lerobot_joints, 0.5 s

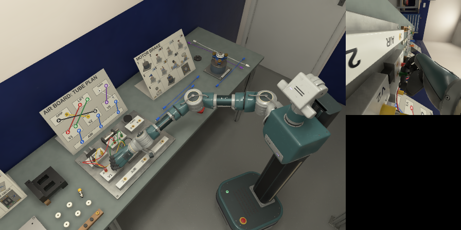R joints 79 36 -98 52 41 -13 -6, 828 -289 878, 64 -47 -61, 64 76 9, 1, tips 16 35 106, 20 56 109, 6 45 63, -11 43 56, -22 42 51. Torso joints 653. Base. Camera 773 425 2100, -23 -57 -79, -93 37 0
{"j1.pos": 78.9, "j2.pos": 36.2, "j3.pos": -98.5, "j4.pos": 52.4, "j5.pos": 40.9, "j6.pos": -13.0, "j7.pos": -5.9, "grip.pos": 1, "thumb_x.pos": 16.4, "thumb_y.pos": 34.7, "thumb_z.pos": 105.9, "index_x.pos": 19.5, "index_y.pos": 56.4, "index_z.pos": 108.8, "middle_x.pos": 6.4, "middle_y.pos": 44.8, "middle_z.pos": 62.7, "ring_x.pos": -10.5, "ring_y.pos": 43.3, "ring_z.pos": 55.7, "little_x.pos": -21.9, "little_y.pos": 41.5, "little_z.pos": 50.9, "t1.pos": 653.5, "forward.pos": 0.0, "left.pos": 0.0, "turn_left.pos": 0.0}

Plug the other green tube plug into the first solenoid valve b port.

{"j1.pos": 76.5, "j2.pos": 36.5, "j3.pos": -95.4, "j4.pos": 51.9, "j5.pos": 37.8, "j6.pos": -11.8, "j7.pos": -4.6, "grip.pos": 0, "thumb_x.pos": 19.4, "thumb_y.pos": 53.7, "thumb_z.pos": 94.9, "index_x.pos": 22.5, "index_y.pos": 36.4, "index_z.pos": 94.8, "middle_x.pos": 6.4, "middle_y.pos": 44.8, "middle_z.pos": 62.6, "ring_x.pos": -10.7, "ring_y.pos": 43.6, "ring_z.pos": 55.5, "little_x.pos": -21.2, "little_y.pos": 40.6, "little_z.pos": 51.7, "t1.pos": 653.3, "forward.pos": 0.0, "left.pos": 0.0, "turn_left.pos": 0.0}
